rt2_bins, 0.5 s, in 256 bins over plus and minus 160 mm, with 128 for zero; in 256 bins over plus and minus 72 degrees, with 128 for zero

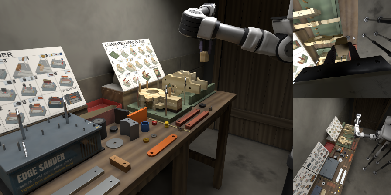R 647 -172 1108, 0 0 -100, -99 -13 0, 37. Base. Camera 110 920 1248, 64 -69 -33, -74 -67 -2

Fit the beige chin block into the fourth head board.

0 149 215 104 128 129 125 192 128 128 128
